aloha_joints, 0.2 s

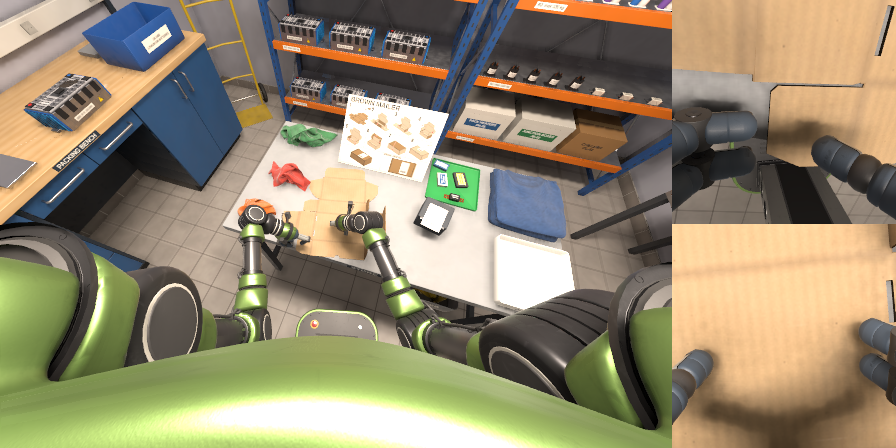R joints -22 -1 93 30 -60 99, 516 -17 21, 38 -5 -92, -4 -100 3, 90, tips 0 -53 145, 12 53 146, -12 54 146. L joints 13 -4 95 52 -102 81, 421 184 18, 1 -22 -97, -3 -97 22, 29, tips 0 24 129, 12 -23 130, -12 -23 131. Torso joints 707. Base. Camera 92 5 873, 45 3 -89, 6 -100 0
[0.233, -0.077, 1.663, 0.910, -1.779, 1.415, 0.23, 0.000, 0.024, 0.129, 0.012, -0.023, 0.130, -0.012, -0.023, 0.131, -0.390, -0.011, 1.620, 0.528, -1.050, 1.722, 0.71, 0.000, -0.053, 0.145, 0.012, 0.053, 0.146, -0.012, 0.054, 0.146, 0.707, 0.000, 0.000, 0.000]

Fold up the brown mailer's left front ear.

[0.233, -0.074, 1.648, 0.909, -1.778, 1.410, 0.24, 0.000, 0.024, 0.129, 0.012, -0.022, 0.130, -0.012, -0.023, 0.131, -0.388, -0.006, 1.584, 0.535, -1.034, 1.707, 0.71, 0.000, -0.054, 0.145, 0.012, 0.053, 0.146, -0.012, 0.053, 0.146, 0.706, 0.000, 0.000, 0.000]
